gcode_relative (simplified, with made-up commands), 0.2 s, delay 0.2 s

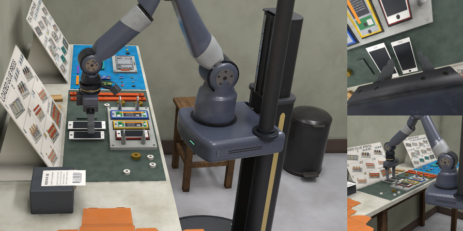R 491 -37 49, -1 0 -100, 24 97 0, 61. Base. Camera 894 1560 900, -36 -82 -44, -93 37 7

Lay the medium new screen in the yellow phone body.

G4 P0
